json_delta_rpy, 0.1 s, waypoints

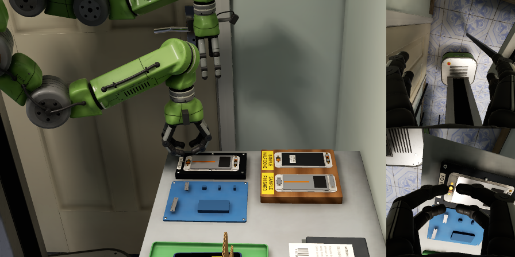R 438 -148 53, -1 0 -100, 100 6 -1, 9, tips 18 -10 134, 18 15 135, -18 15 135, -18 -16 135. L 528 115 168, 0 0 -100, 0 -100 0, 126, tips 18 74 147, 18 -74 147, -18 -74 147, -18 74 147. Camera 406 -1282 780, 4 86 -51, 99 -9 -8

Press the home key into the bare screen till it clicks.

{"right": {"position": {"x": -0.1, "y": -0.2, "z": -0.1}, "grip": 0.00, "thumb": {"thumb_x": 0.0, "thumb_y": 50.5, "thumb_z": -3.4}, "index": {"index_x": 0.0, "index_y": -6.0, "index_z": 19.0}, "middle": {"middle_x": 0.0, "middle_y": -6.0, "middle_z": 20.0}, "ring": {"ring_x": 0.0, "ring_y": 5.7, "ring_z": 20.2}}, "left": {"position": {"x": 0.1, "y": -0.2, "z": 0.0}}}
